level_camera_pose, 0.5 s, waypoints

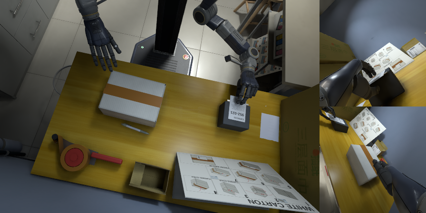R -166 715 457, 2 100 -5, 36 -6 -93, 30, tips 55 104 74, 27 144 96, 4 154 102, -18 144 97, -40 123 85. L 421 818 288, -20 54 -82, 13 84 53, 30, tips 15 -24 125, 23 -69 125, 6 -70 125, -10 -40 66, -22 -39 60. Base. Camera 1645, 7 95 29, 100 -7 0
R458679364502600495536494407030t500500500i500500500m500500500r500500500l500500500 L605705322480554418513584553030t500500500i500500500m500500500r500500500l500500500 B500500500

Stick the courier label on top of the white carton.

R458679364502600495536495407030m500499500 L605705322480554418513584553012t500491500i500510500m500510500r500500499
